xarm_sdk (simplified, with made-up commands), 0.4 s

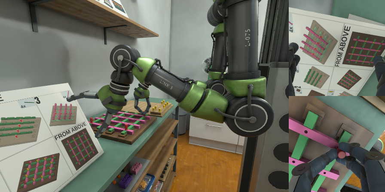R 452 -115 60, -5 -9 -99, -83 -56 9, 0, tips 0 -6 145, 12 12 147, -12 5 145. L 471 302 167, 81 17 -56, -55 -12 -83, 126, tips 0 75 145, 12 -74 147, -12 -74 147. Base. Camera 100 659 336, 40 -89 -21, -91 -41 0
right.set_servo_cartesian([452.1, -114.7, 60.3, 174.9, -2.9, -55.7])
right.set_gripper_position(0)
right.move_thumb(0.0, -6.4, 144.6)
right.move_index(11.5, 11.6, 147.1)
right.move_middle(-11.5, 4.5, 145.5)
left.set_servo_cartesian([471.0, 301.8, 166.5, -124.3, -0.1, -78.1])
left.set_gripper_position(850)
left.move_thumb(0.0, 75.2, 145.4)
left.move_index(11.5, -74.1, 146.5)
left.move_middle(-11.5, -74.1, 146.5)
base.move(0.0, 0.0, 0.0)

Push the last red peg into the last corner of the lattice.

right.set_servo_cartesian([452.8, -114.6, 56.4, 174.9, -2.8, -55.7])
right.move_thumb(0.0, -0.4, 142.6)
right.move_index(11.5, 3.5, 144.1)
right.move_middle(-11.5, 1.5, 144.4)
left.set_servo_cartesian([471.0, 301.9, 166.6, -124.3, -0.1, -78.1])
base.move(-0.1, -0.2, 0.0)
